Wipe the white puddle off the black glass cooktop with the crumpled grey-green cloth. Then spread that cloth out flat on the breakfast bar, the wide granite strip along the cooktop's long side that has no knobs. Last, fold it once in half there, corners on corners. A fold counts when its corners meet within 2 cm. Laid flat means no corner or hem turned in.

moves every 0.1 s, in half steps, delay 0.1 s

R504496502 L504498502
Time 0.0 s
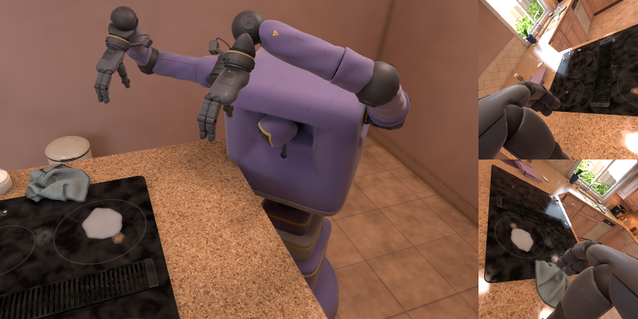C535 R417624504500600501456501410083t517489604i526592607m507592607e428630581 L494604429500600500544500590083t517511604i526408607m507408607e577582435

hold
R502498501
R500500500
R499500497498502499500
R497502497499502497500
R495504496499502497500
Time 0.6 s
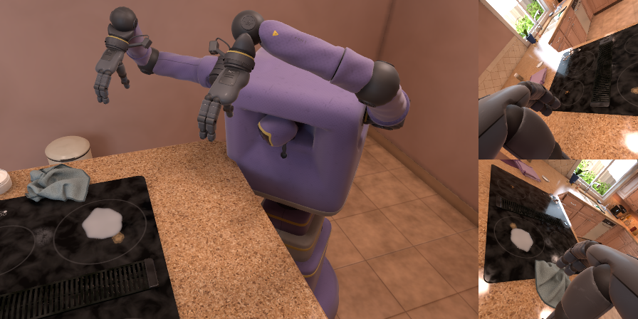C535 R417625504501600500455501411083t517489604i526592607m507592607e428630581 L494604429500600500544500590083t517511604i526408607m507408607e577582435

R493504495497502497500e500508496
R492506494497502497500e498510495
R492506492497502497500e498510495
R491510490498502495500e498510495
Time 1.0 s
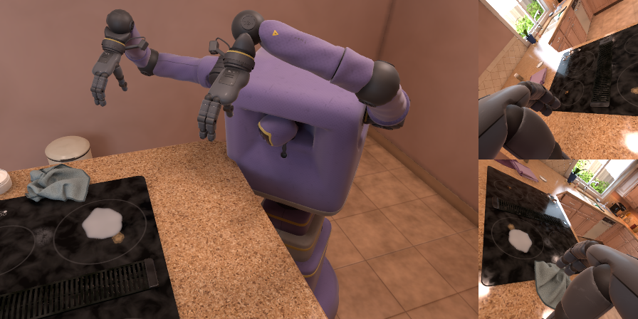C535 R415626503503600499454501411083t517489604i526592607m507592607e428631580 L494604429500600500544500590083t517511604i526408607m507408607e577582435

R489510489496504494500e497508490
R487512488496504494500e498512495
R486514486496504494500e498510495
R485516483498502495500e497510492
